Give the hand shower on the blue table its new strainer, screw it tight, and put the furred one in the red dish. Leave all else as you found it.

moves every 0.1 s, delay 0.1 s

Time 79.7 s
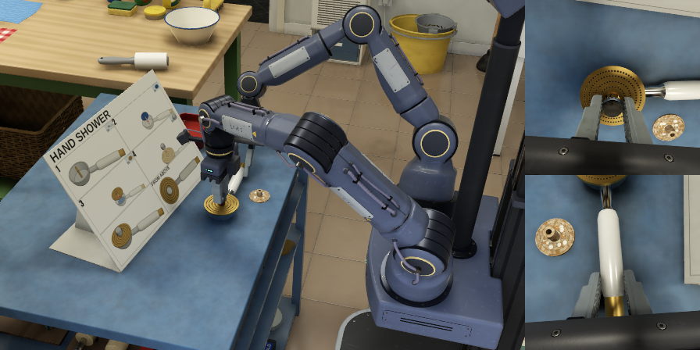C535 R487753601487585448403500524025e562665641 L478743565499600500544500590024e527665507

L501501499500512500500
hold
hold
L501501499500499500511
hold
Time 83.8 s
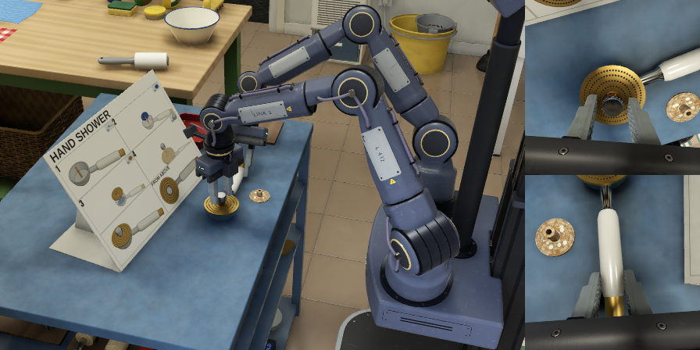C535 R487753601487585448403500524025e562665640 L478743565500600500558500581035e550659547

L501499500500489500500
hold
hold
L501500499500501500465
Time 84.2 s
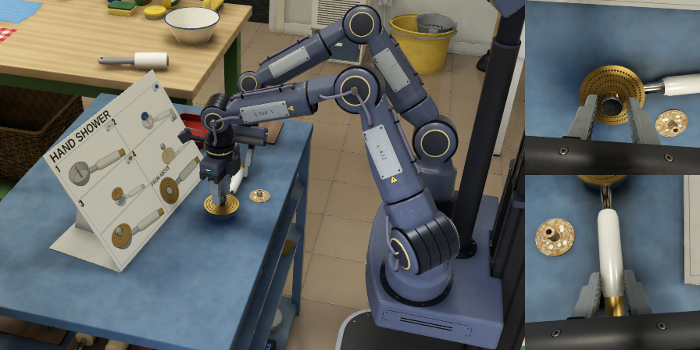C535 R487753601487585448403500524025e562665640 L478743565500600500542500591035e551660550

hold
hold
hold
hold
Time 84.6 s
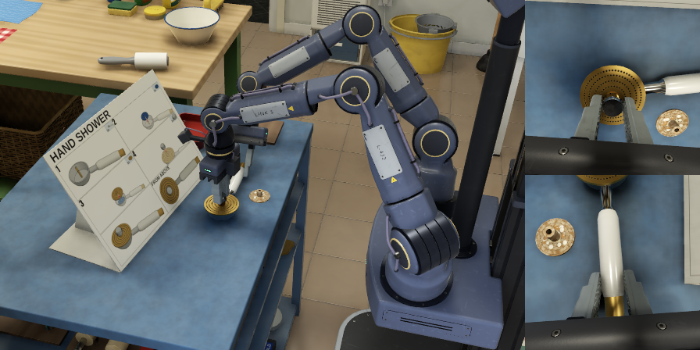C535 R487753601487585448403500524025e562665641 L478743565500600500543500590024e551660549

hold
L501499499500503500500
L501499499500522500500
L501499499500543500500
L500499499500553500500
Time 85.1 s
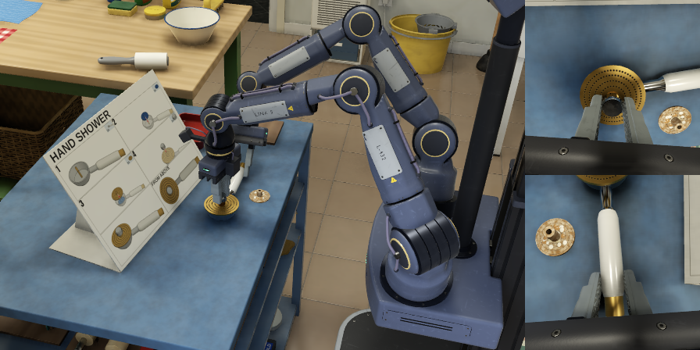C535 R487753601487585448403500523025e562665641 L478743565500600500555500584024e551659548

L500499499500555500500
L500499499500554500500
L501499499500555500500
L501499499500554500500
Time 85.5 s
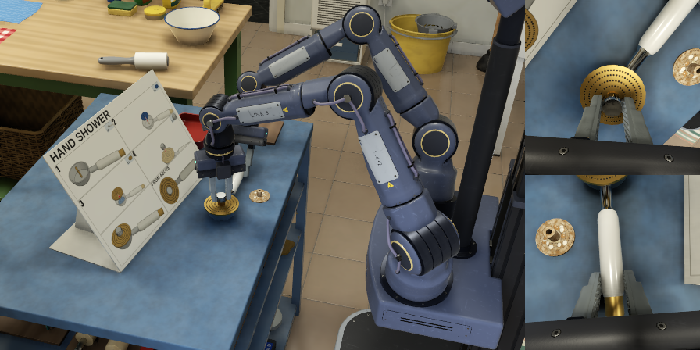C535 R487753601487585448403500524025e562665641 L478743565500600500598500519024e548657541

L501499499500555500500
L501499500500555500500
L501499500500554500500
L500499500500553500500
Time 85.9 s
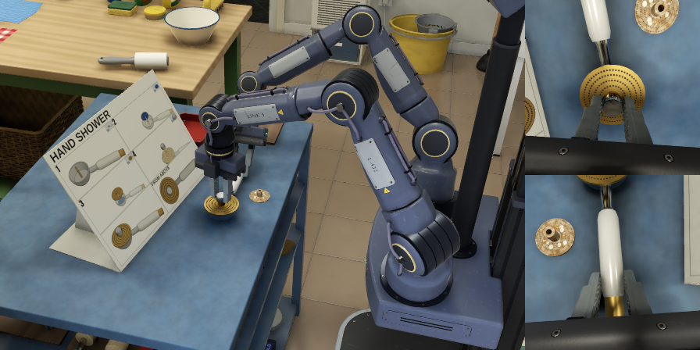C535 R487753601487585448403500524025e562665641 L478743565500600500581500442024e544656534

L501500499500555500500
L501499499500554500500
L501499499500554500500
L501499500500554500500
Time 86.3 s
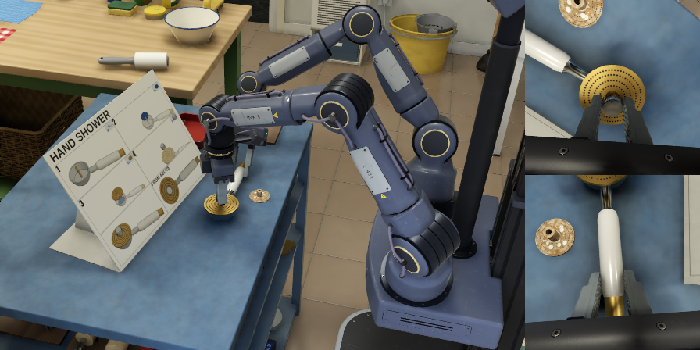C535 R487753601487585448403500524025e562665641 L478743565500600500514500401024e541656527

L501500500500555500500
L501500500500553500500
L501500500500555500500
L501500500500555500500
